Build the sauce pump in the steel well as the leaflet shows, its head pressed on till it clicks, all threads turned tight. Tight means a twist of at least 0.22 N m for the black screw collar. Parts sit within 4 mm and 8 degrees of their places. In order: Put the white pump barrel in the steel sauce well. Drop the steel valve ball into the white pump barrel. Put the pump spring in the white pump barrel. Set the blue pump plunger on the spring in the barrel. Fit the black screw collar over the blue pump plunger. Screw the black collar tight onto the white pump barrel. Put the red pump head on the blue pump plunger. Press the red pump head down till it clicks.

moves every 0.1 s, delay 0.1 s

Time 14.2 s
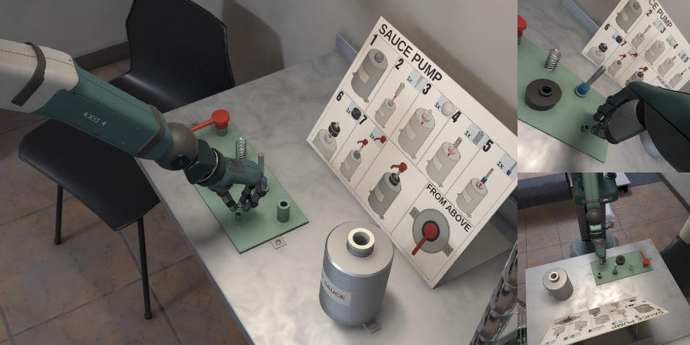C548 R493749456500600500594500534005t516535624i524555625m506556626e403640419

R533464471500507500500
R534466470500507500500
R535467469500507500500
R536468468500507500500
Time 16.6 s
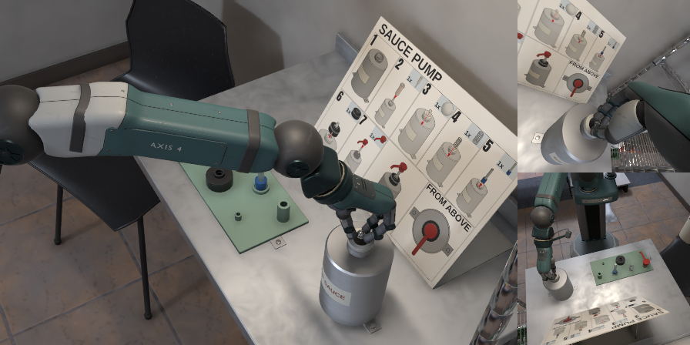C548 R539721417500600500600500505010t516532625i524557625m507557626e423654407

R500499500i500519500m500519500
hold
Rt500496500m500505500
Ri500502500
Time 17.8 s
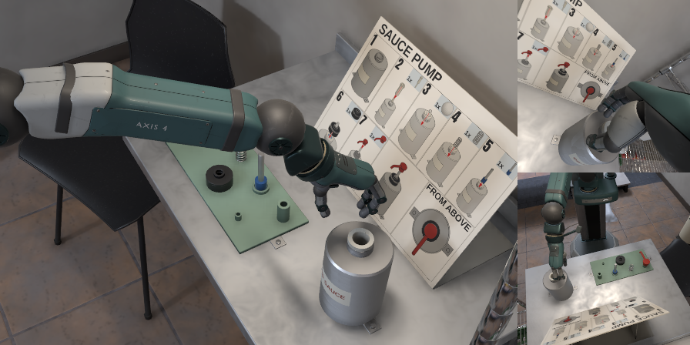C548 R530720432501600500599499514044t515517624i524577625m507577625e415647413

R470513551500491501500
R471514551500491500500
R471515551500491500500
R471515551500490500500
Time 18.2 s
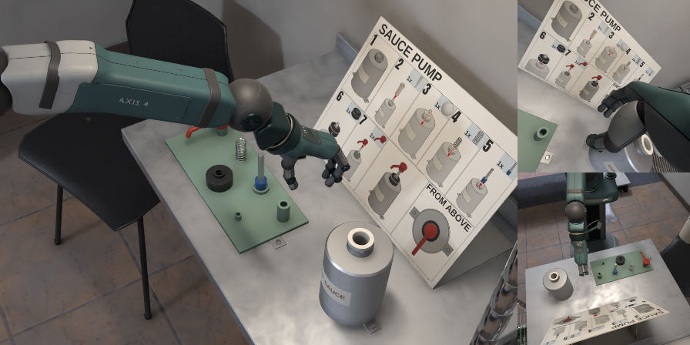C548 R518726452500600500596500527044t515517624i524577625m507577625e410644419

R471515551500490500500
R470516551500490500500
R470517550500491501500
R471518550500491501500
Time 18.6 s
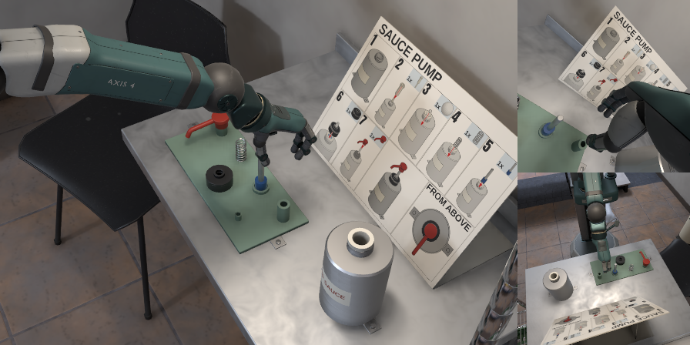C548 R506732472501600500591500541044t515517624i524577625m507577625e407644425

R471519550500490500500
R472521548500490500500
R474522545500491500500
R480521534501494500500
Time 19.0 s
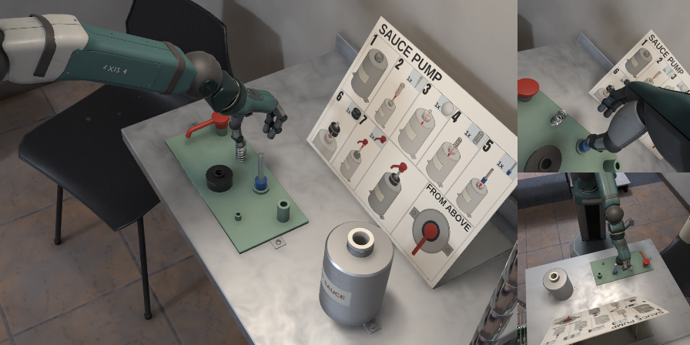C548 R495740491500600499585500553044t515517624i524577625m507577625e406646433

R487517522501496500500
R493510510
hold
hold
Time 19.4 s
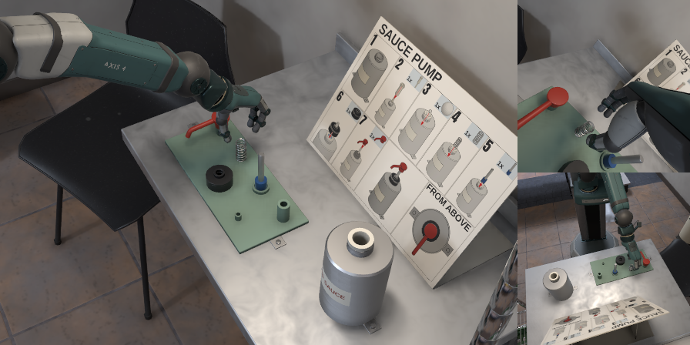C548 R490746499500600500582500557044t515517624i524577625m507577625e407648436

hold
R500509500t500505500i500495500m500495500
R500518500
R500521500m500495500
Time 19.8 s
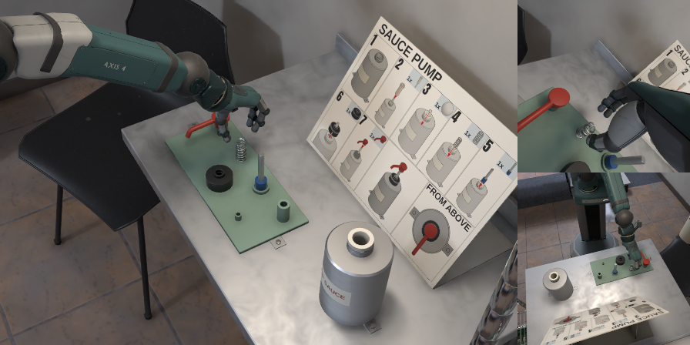C548 R490748499500600500582500557039t516520624i524574625m507574625e408649437

R500517500t500504500i500496500m500495500
R500509500i500496500m500495500
R500504500t499504500i500496500m500495500
Rt499504500i500496500m500495500
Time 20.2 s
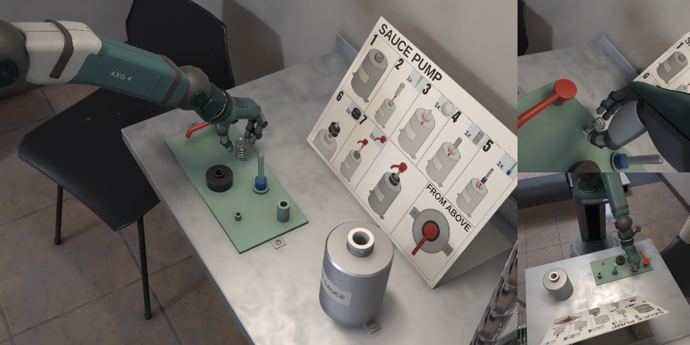C548 R490754499500600500582500557029t516524624i524569625m507568625e409651438

Rt500504500i500496500m500495500
Rt500504500i500496500m500495500
Rt500504500i500496500m500495500
Rt500504500i500496500m500495500
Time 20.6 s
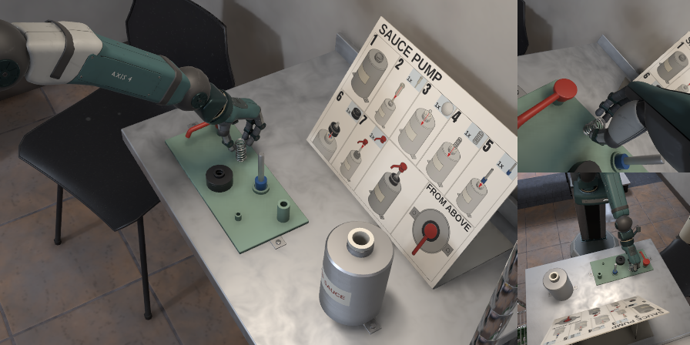C548 R490754499500600500582500557020t515528624i524564625m507562626e409651438

Rt500499500i500496500m500500499
Ri500496500
Ri500495500
R500498500i500495500
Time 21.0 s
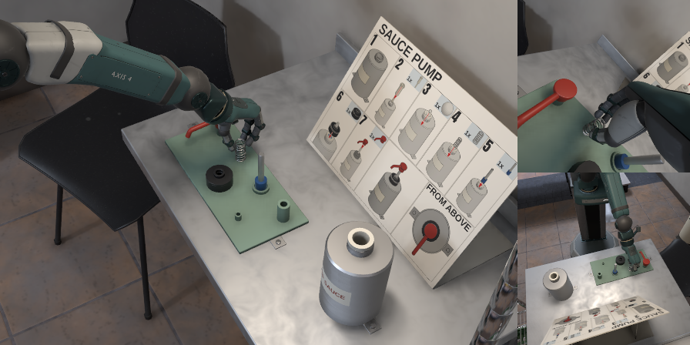C548 R490754499500600500582500557018t515527625i524560625m507562625e409651438

R500487499t500503499i499500500
R501474499t501508498i499499499m500498499
R503461495500501500500i499499499
R506453490500502500500t500507499i499497499m500497499
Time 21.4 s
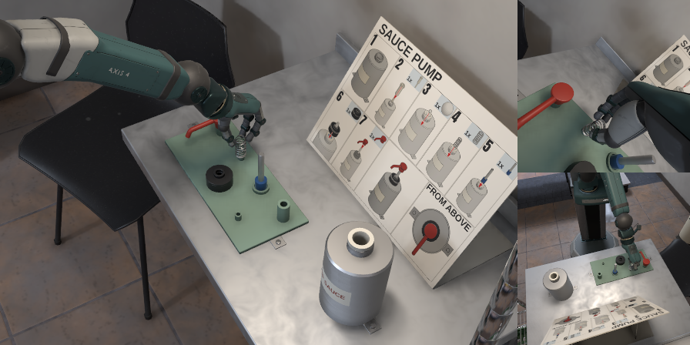C548 R490747499500600500582500557016t515529624i524558625m507562625e406648436

R511451481500504500500t500507499i499496499m499496499
R516453472500506500500t500508498
R521459464500507500500t500509498i500495498m500495498
R524465459499508500500m500495498
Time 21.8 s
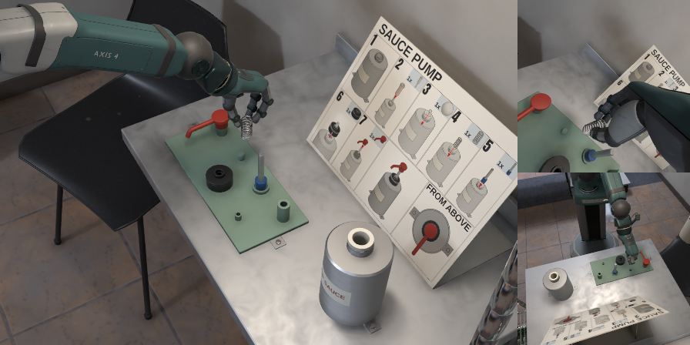C548 R495728490500600501586499552014t515530624i523558625m506562625e402642429

R526471455499509501500m500494498
R528475453500510500500t500510498
R529479451500510500500i499497499
R530482449500510500500
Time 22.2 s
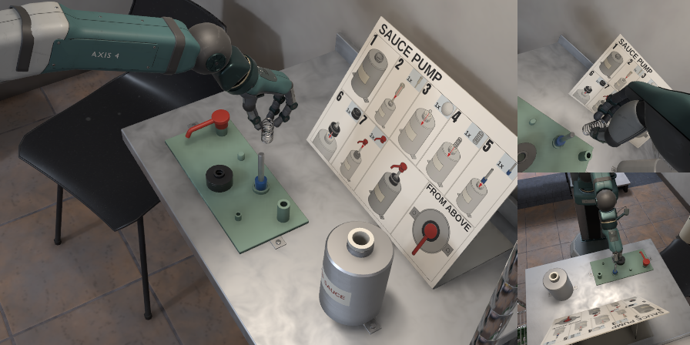C548 R506716473500600500592500540014t515530624i524556624m506561625e403641422

R530486448500510500500t501511497m500494498
R530489448500510500500t501512497i499496499
R530490448500510500500t501512496m499493497
R531492447499509500500
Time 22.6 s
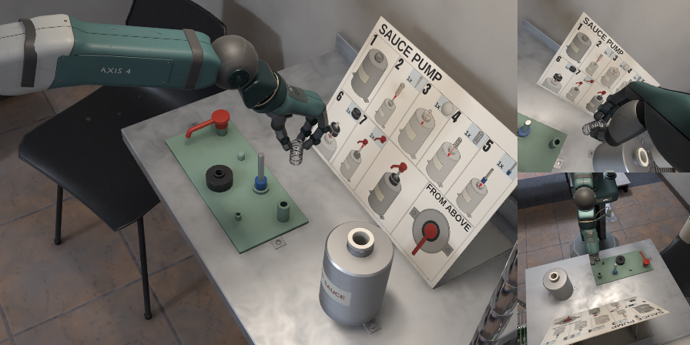C548 R519710450499600500597500525013t515531624i524557625m506562625e408643417

R531494447499509500500i499495498
R530497447500509499500m500492497
R530499448500509499500
R528501451500508499500
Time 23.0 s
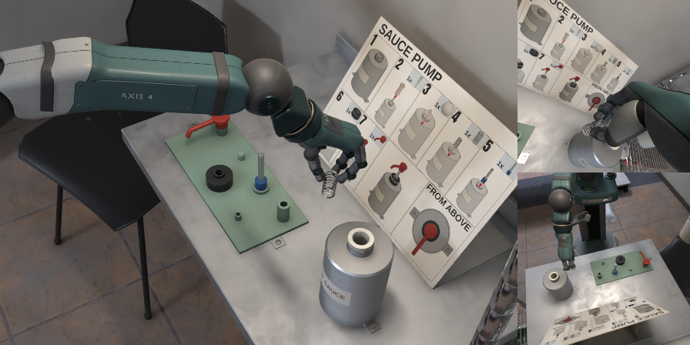C548 R530709432500600500599500514013t515531624i524556625m506561625e416648411

R522503460500507500500
R515504473500504500500
R507503486500502500500
hold
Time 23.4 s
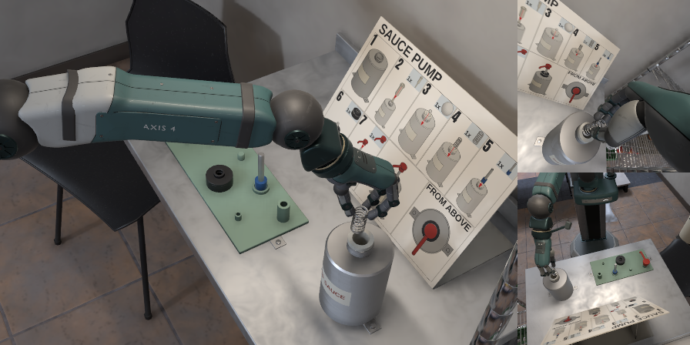C548 R539710418499600500600501505013t515531624i524556625m506561625e422653408

hold
hold
R500503501
R500507502
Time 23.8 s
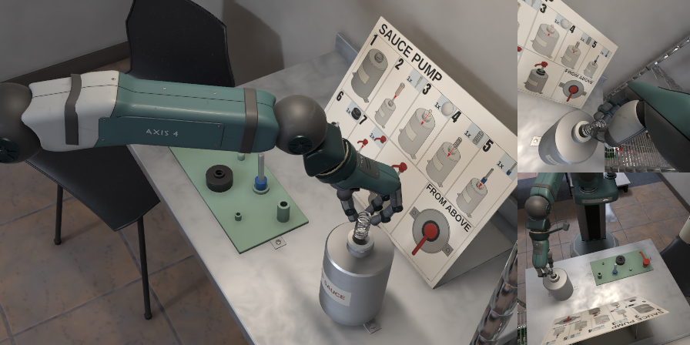C548 R539710417500600500600500505013t515531624i524556625m506561625e422653408

R500509502
R500509501
R500513501
R500517500
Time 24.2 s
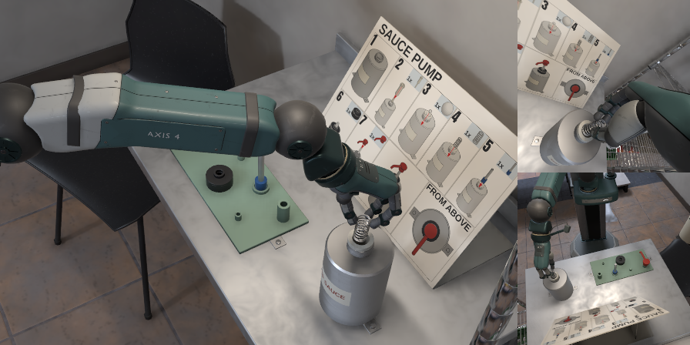C548 R539713418500600500600500505013t515531624i524556625m506561625e422653408

R499521501t500511497i499497499m500492496
R500517501
R499509500
R500504500
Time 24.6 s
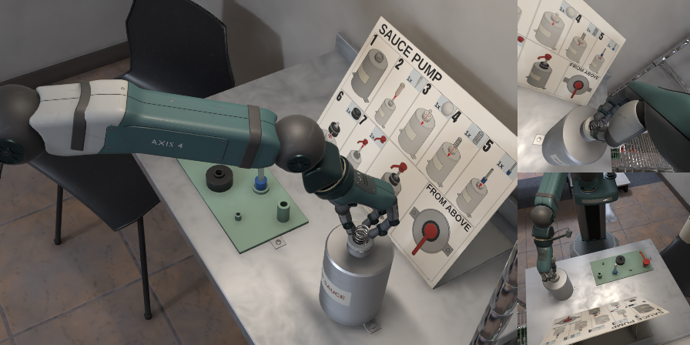C548 R539720418500600500600500505012t515531624i523555624m506562625e423654408

R500501500
hold
Rt499508498i500499500m500493498
Rt500503499m500498499
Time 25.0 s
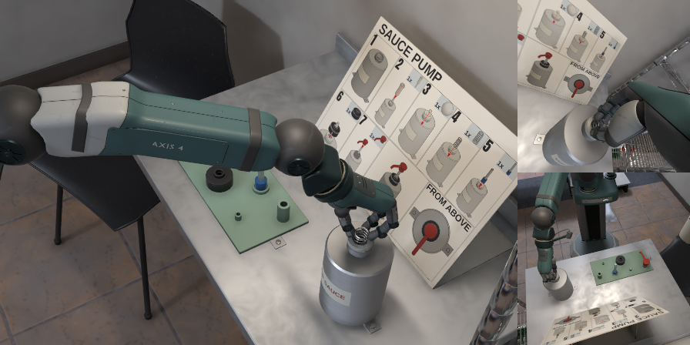C548 R539721418500600500600500505012t515531624i523555624m506562625e423654408

Rt500499500i500501500m500501500
Rt500497500i500503500m500503500
Rt500495500i500505500m500505500
Rt500490500i500516500m500510500
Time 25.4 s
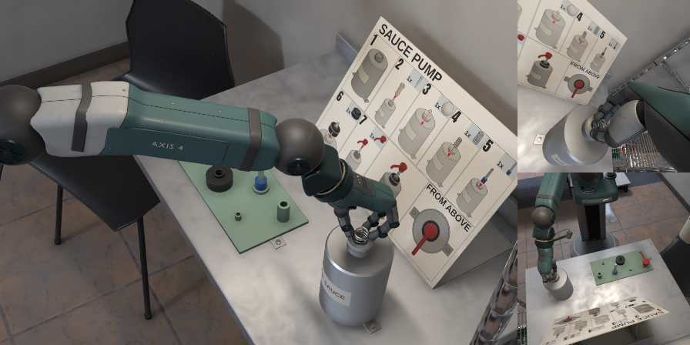C548 R539721418500600500600500505019t515528624i524558624m506565625e423654408

Rt500493500i500514501m500508500
Rt500496500m500504500
hold
hold
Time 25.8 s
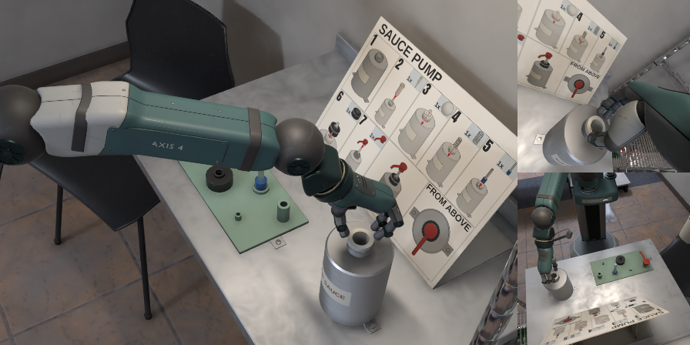C548 R539721418500600500600500505036t515521624i524572625m507572625e423654408

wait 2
R500498500
R498493503500499500500
R495489507500498500500
R487493520500496500500
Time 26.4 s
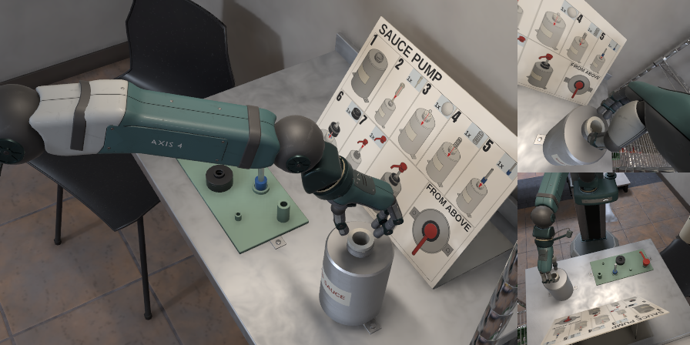C548 R538719419500600500600500506036t515521624i524572625m507572625e422653408

R479500533500494500500
R473505543500492500500
R471508547500492500500
R470510548500492500500
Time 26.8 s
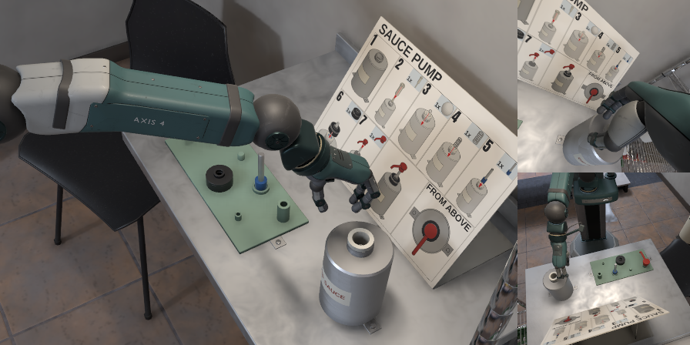C548 R528720435500600500599500516036t515521624i524572625m507572625e415647413

R470511549500491500500
R469511549500491500500
R469512549500491500500
R470513549500491500500
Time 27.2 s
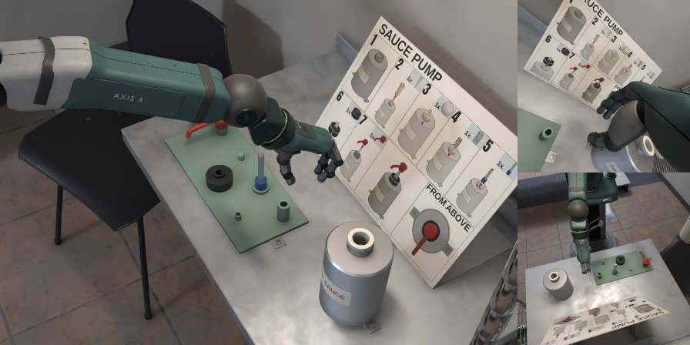C548 R514725456501600500595499530036t515521624i524572625m507572625e409643418

R470514549500490501500
R471514548500491501500
R472515545500491500500
R478514535500493500500
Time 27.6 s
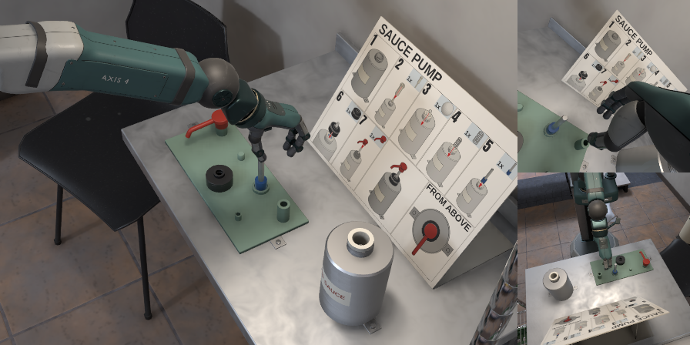C548 R504730472500600500591500541036t515521624i524572625m507572625e405642424

R485511524500495500500
R492506512
R497502505
hold
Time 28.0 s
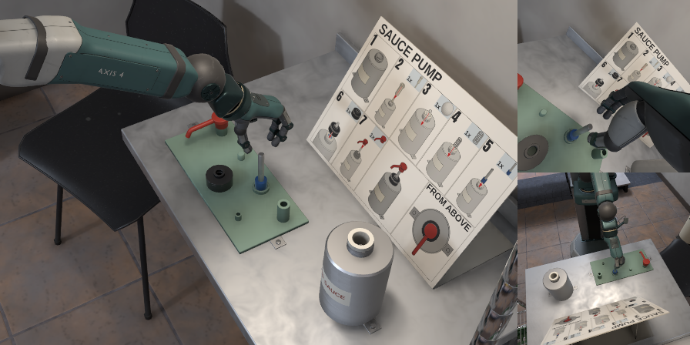C548 R500733478500600500589500545036t515521624i524572625m507572625e405643426

hold
R500510500t500505500i500495500m500496500
R500519500
R500525500i500495500m500496500
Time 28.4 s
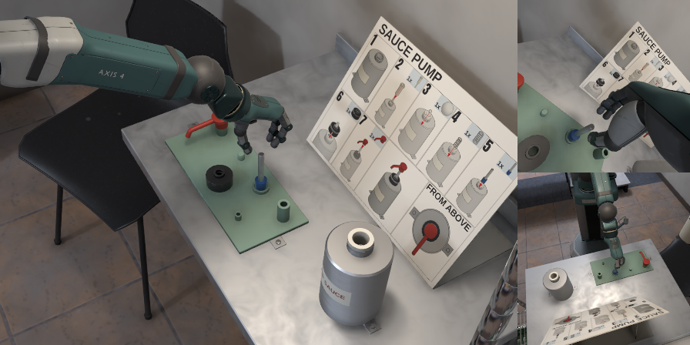C548 R500737479500600500589500545029t515524624i524568625m506569625e406644427

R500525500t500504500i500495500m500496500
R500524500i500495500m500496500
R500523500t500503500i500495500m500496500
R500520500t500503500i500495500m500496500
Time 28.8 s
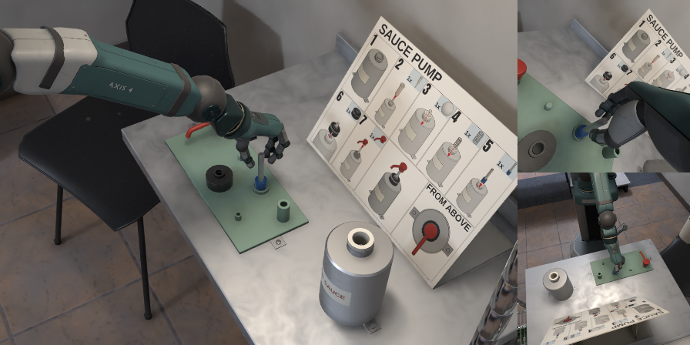C548 R500748479500600500589500545020t515528624i524562626m506564625e410647429

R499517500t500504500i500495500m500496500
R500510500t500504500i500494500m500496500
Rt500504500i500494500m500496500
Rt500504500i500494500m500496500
